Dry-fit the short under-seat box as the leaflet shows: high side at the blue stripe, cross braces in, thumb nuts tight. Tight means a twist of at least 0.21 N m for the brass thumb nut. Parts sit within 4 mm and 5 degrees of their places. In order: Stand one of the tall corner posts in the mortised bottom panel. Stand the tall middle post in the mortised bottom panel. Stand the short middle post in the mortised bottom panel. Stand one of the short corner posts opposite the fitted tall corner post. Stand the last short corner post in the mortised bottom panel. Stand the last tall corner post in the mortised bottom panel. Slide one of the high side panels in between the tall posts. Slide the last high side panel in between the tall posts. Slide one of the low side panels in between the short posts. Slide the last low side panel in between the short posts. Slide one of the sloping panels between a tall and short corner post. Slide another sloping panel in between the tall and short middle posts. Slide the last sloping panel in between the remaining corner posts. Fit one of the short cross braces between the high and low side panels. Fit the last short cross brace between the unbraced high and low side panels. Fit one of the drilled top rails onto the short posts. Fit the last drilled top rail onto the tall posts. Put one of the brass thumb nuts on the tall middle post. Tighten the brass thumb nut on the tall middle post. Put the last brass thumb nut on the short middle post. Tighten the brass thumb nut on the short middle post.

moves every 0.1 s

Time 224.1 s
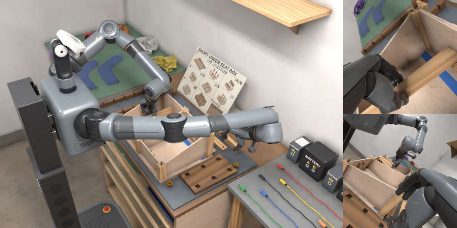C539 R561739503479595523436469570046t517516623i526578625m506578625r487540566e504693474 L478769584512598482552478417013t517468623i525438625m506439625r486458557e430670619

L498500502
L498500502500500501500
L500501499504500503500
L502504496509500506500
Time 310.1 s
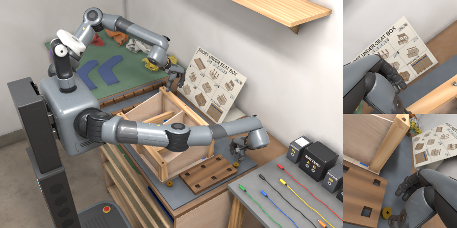C539 R576779522498600500471500596042t517518623i526576625m506576625r487540567e506709478 L508734606503600501416503446053t517512622i524442626m506443624r488467568e410659630

R501509500500501499500 L473496548e462505525
R500504499 L473496549500500501500e461507523
L473497550e461509520
Rm500499500 L473497549e461511518
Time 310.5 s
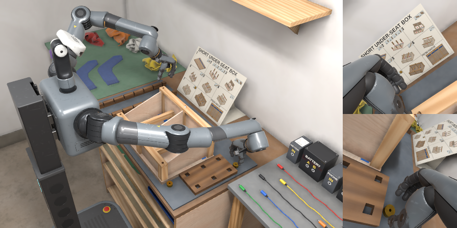C539 R576782522499600500472500596042t517518624i526576625m506577625r487540567e506710478 L497732627502600501416502446054t517513622i524442626m506443624r488467568e393662640

L473497549499500501500e462512515
L474496548
L474496547
L476497544
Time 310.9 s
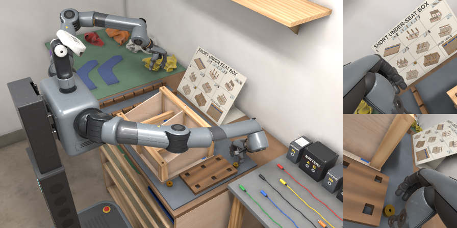C539 R576782522499600500472500596042t517518624i526576625m506576625r487540567e506710478 L486731648502600500416501446054t517513622i524442626m506443624r488467568e377668646

L479497538500499501500
L484497530
L488499522
L492499514
